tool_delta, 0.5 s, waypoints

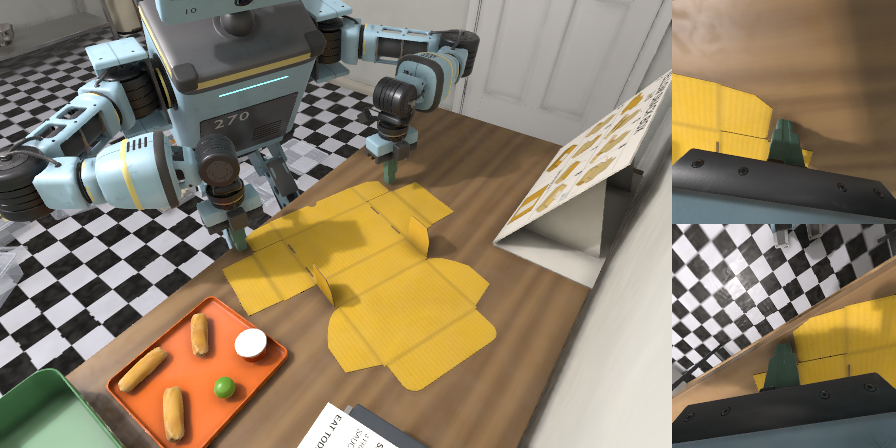R -221 627 611, 0 100 0, 85 0 53, 0. L 105 626 818, -1 100 0, 85 0 53, 0. Base. Camera 642, -3 69 73, 100 4 0

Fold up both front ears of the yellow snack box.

R501505506500500500500 L500494506500500500500 B500500500
